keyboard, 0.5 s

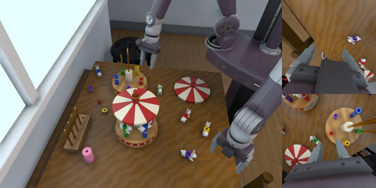R 30 682 842, -14 97 -21, -86 -1 52, 45. L 296 702 349, 0 100 0, -68 0 73, 94. Base. Camera 829, 0 73 68, 100 0 0

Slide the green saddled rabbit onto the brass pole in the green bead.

R> d57 f42 s42 i12 q26 l4
